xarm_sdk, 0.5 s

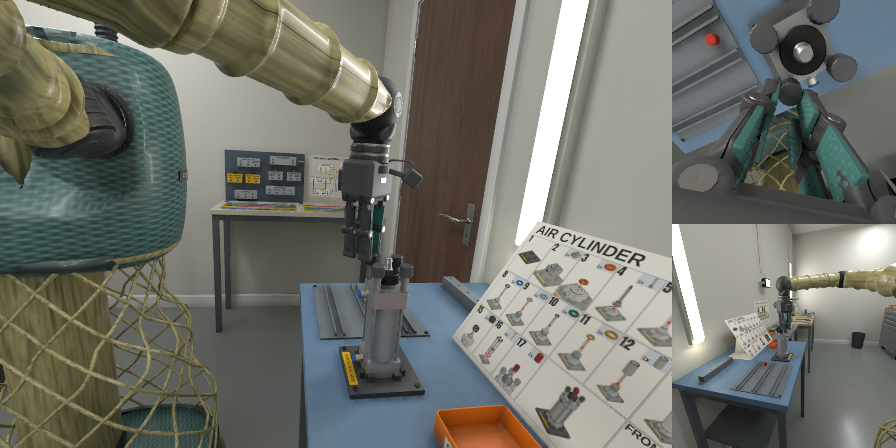R 601 -368 221, 0 0 -100, -68 -73 0, 20. Base. Camera 471 -862 376, 16 96 -22, 99 -15 6
arm.set_servo_cartesian([600.7, -367.9, 221.3, 180.0, 0.1, -43.0])
arm.set_gripper_position(148)
base.move(0.0, 0.0, 0.0)

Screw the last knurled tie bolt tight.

arm.set_servo_cartesian([617.8, -363.8, 220.9, 179.9, 0.1, -102.0])
arm.set_gripper_position(88)
